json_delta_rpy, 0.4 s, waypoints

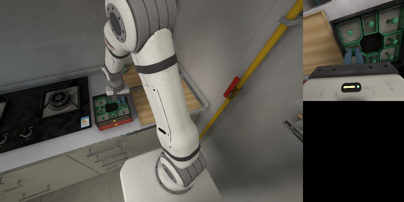R 469 138 82, 1 0 -100, 17 99 0, 11. Base. Camera -7 126 688, 57 -19 -80, -32 -95 0

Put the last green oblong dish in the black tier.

{"arm": {"position": {"x": -0.2, "y": -0.9, "z": -1.2}, "rotation": {"roll": -0.1, "pitch": 0.0, "yaw": 0.0}, "grip": 0.24}, "base": {"forward": -0.1, "left": 0.0, "turn_left": 0.0}}
